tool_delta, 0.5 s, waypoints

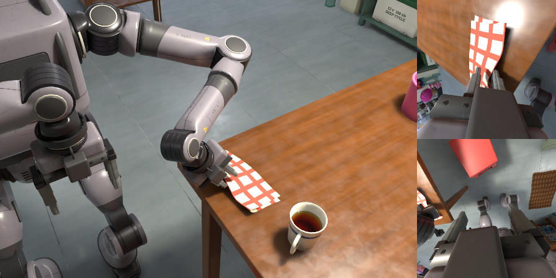R -207 513 395, 0 100 0, -86 0 -51, 94. L 46 698 584, 47 82 32, -68 57 -45, 26. Camera 735, 0 70 71, 100 0 0

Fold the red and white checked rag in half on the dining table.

R500500500 L500463435477499500534
